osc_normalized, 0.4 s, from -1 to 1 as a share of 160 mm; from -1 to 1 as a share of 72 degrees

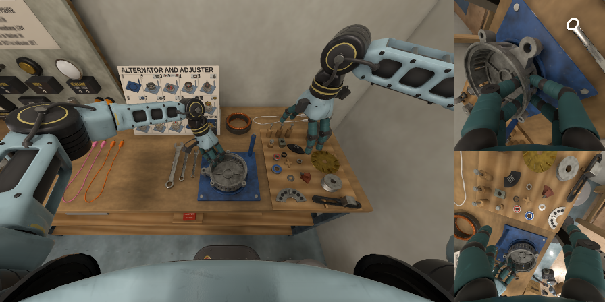R 448 -219 229, 0 0 -100, -94 -35 0, 112, tips 19 -66 131, 19 66 131, -19 66 131, -19 -66 131. L 456 43 54, -29 -32 -90, 64 64 -43, 1, tips 19 7 129, 19 -10 131, -19 -10 131, -19 7 129. Base. Head 0 54. Camera 128 -1 579, 58 0 -82, 0 -100 0

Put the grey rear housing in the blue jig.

[0.000, 0.000, 0.000, 0.000, 0.000, 0.000, -1.00, 0.000, 0.000, 0.000, 0.000, 0.000, 0.000, 0.000, 0.000, 0.000, 0.000, 0.000, 0.000, 0.002, -0.002, -0.078, 0.000, 0.000, 0.000, 1.00, 0.006, 0.001, 0.006, 0.000, 0.000, 0.000, 0.000, 0.007, -0.010, 0.006, 0.000, 0.006, 0.000, 0.000, 0.000, 0.000, 0.000]
